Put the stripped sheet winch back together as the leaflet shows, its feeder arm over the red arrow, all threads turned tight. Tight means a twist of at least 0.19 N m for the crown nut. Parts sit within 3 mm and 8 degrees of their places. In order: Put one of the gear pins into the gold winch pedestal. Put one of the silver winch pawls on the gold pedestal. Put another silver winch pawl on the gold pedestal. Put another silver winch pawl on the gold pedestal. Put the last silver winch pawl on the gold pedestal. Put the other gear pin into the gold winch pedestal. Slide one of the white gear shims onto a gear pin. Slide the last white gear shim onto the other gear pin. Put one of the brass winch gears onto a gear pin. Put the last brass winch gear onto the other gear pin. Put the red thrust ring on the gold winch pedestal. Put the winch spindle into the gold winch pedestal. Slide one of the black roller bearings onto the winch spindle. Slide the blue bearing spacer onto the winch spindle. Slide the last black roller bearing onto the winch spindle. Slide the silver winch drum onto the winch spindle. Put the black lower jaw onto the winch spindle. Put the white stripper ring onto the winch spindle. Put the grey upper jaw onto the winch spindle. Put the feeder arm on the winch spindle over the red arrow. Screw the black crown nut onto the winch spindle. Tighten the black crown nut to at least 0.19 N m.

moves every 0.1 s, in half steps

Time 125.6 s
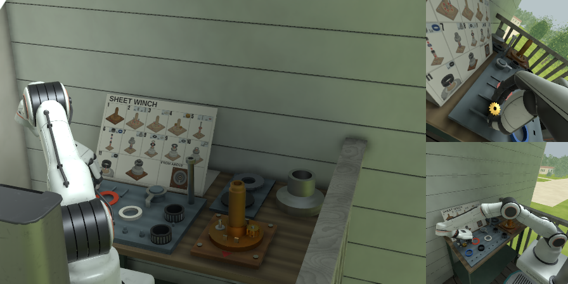C525 R396726653504600509594499467037t521537677i534595678m509596678r486557594l470556584e401621567

Rt500506500i500494500m500494500
Rt500500499i500494500m500494500
Ri500494500m500494500
Rt500505499i500499499m500498499
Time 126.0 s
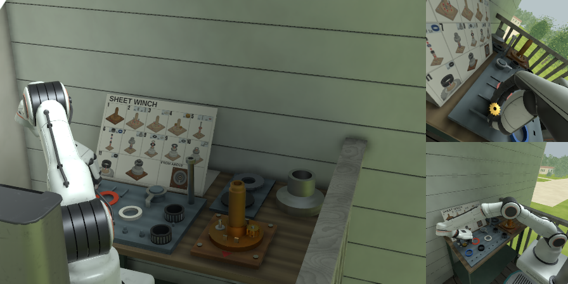C525 R396726653504599509594499467031t521537677i534589679m509590679r486557594l470556584e401621567

Rt501510499i499498499r500500498l500500498
Rt501515498i499497499m500498498r500500496l500500496
Rt501513497i499496499m499495498r500500496l501501496
Ri499495498r500500496l501501496
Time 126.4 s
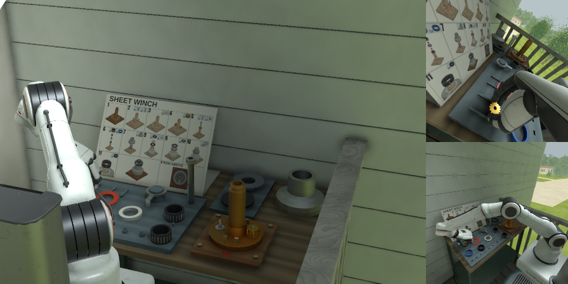C525 R396726653504599510594500467030t522540677i534591678m509592678r486557590l470556580e401621567

R503496496t501511497r500500496l501501497
R503482496m500495498r500500496l500501497
R508464494500502500500r500501496l500501497
R526456486500510500500
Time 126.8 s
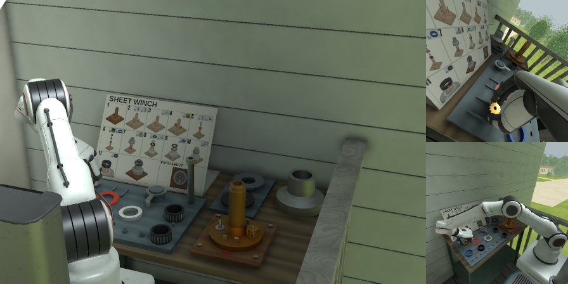C525 R397721652504599509594500465029t522540677i534590678m509591678r486558585l470558576e402619566

R548458475500522500500r500501496l500501497
R579466461498538501500
R603470450498550501500t500511497r499501497l500501497
R616478441498554501500
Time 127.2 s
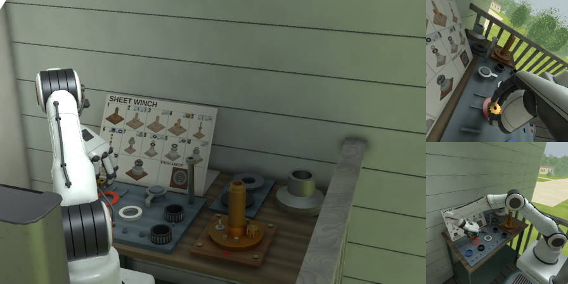C525 R415715644506600508579500439029t521541676i534590678m509592678r486558581l469559573e411612564

R619482438497556499500r499502498
R621486437497558499500
R623486436497558499500
R623486436497556499500
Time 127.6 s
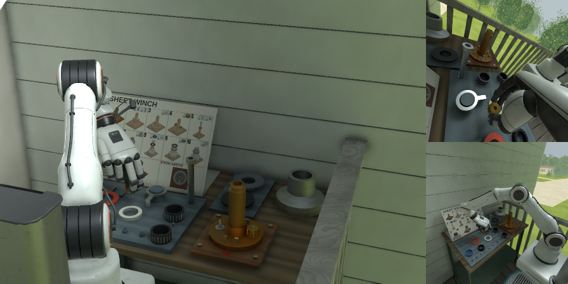C525 R442712631508600505548500412029t521541676i534590678m509592678r486560580l469559572e425605562

R620488435497556499500
R618490436497554499500
R620490435497552499500
R622490435497554499500
